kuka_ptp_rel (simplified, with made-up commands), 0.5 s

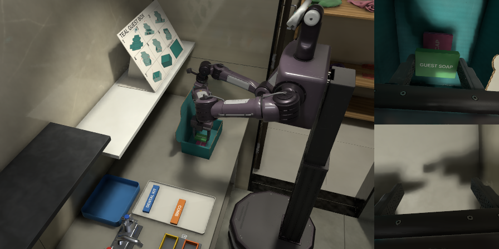R joints 22 1 11 79 -22 -85 10, 612 -271 100, 27 4 -96, 2 -100 -3, 110. L joints 78 8 -109 74 -67 -7 67, 472 11 58, 1 0 -100, -100 -1 -1, 65. Torso joints 828. Base. Camera 52 1225 1276, 29 -69 -66, -93 -37 -2

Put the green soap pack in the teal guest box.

L: PTP_REL {A1 -2.48, A2 -1.34, A3 -1.12, A4 -3.93, A5 2.11, A6 0.09, A7 -2.07}
L: GRIP(62.7)
